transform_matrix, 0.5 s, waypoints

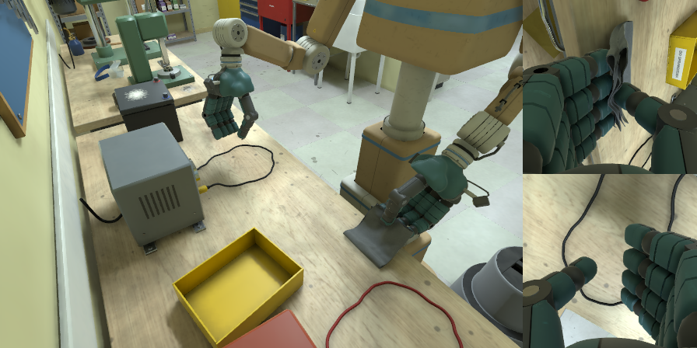R 516 -206 1041, 17 20 -96, 51 -86 -9, 30, tips 0 -29 180, 43 26 183, 14 26 183, -14 26 183, -43 26 183. L 323 255 954, 72 -9 -69, 69 -5 72, 0, tips 0 18 181, 43 -6 184, 14 -6 184, -14 -6 184, -43 -6 184. Camera 823 552 1514, -36 -69 -63, -87 50 -6
right matrix: 0.844 0.508 0.174 0.516 0.475 -0.857 0.201 -0.206 0.251 -0.087 -0.964 1.041; gripper: 0.030; thumb: 0.000 -0.029 0.180; index: 0.043 0.026 0.183; middle: 0.014 0.026 0.183; ring: -0.014 0.026 0.183; little: -0.043 0.026 0.183
left matrix: 0.100 0.692 0.715 0.323 0.995 -0.053 -0.088 0.255 -0.023 0.720 -0.693 0.954; gripper: 0.000; thumb: 0.000 0.018 0.181; index: 0.043 -0.006 0.184; middle: 0.014 -0.006 0.184; ring: -0.014 -0.006 0.184; little: -0.043 -0.006 0.184

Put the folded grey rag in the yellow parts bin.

right matrix: 0.843 0.511 0.170 0.516 0.477 -0.855 0.203 -0.205 0.249 -0.090 -0.964 1.041; thumb: 0.000 -0.030 0.180; index: 0.043 0.027 0.183; middle: 0.014 0.027 0.183; ring: -0.014 0.027 0.183; little: -0.043 0.027 0.183
left matrix: 0.117 0.743 0.659 0.332 0.993 -0.072 -0.096 0.256 -0.024 0.666 -0.746 0.971; thumb: 0.000 0.009 0.177; index: 0.043 -0.001 0.182; middle: 0.014 -0.001 0.182; ring: -0.014 -0.001 0.182; little: -0.043 -0.001 0.182
